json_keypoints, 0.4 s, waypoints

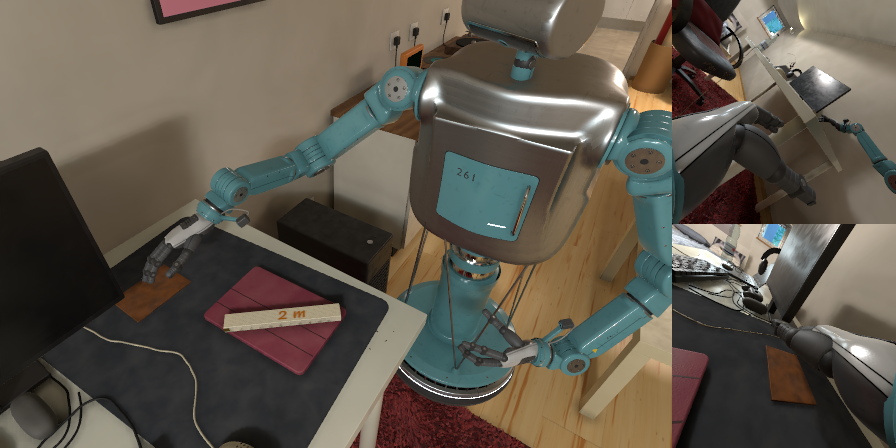R 626 -489 791, 35 7 -93, 86 -41 29, 17, tips 68 88 86, 30 116 117, 6 123 125. L 293 97 660, -8 -98 17, -100 9 2, 96, tips 15 12 123, 21 -106 124, 4 -106 125. Camera 928 135 1432, -63 -44 -64, -57 82 0
{"right": {"points": [583.7, -497.6, 902.5, 610.1, -481.0, 785.2, 641.8, -496.2, 795.9], "thumb": [68.3, 87.6, 86.5], "index": [29.8, 116.0, 116.9], "middle": [5.6, 122.8, 124.7]}, "left": {"points": [302.6, 215.3, 640.1, 234.8, 102.5, 661.1, 350.4, 92.4, 659.0], "thumb": [15.1, 11.9, 123.1], "index": [21.2, -105.6, 124.3], "middle": [4.1, -106.1, 125.3]}}

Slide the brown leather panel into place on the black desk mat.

{"right": {"points": [615.1, -509.9, 863.5, 641.3, -493.2, 746.1, 673.2, -508.5, 756.8], "thumb": [68.6, 87.5, 86.5], "middle": [5.6, 123.0, 124.6]}, "left": {"points": [302.5, 215.3, 639.6, 234.8, 102.5, 660.7, 350.3, 92.4, 658.5]}}
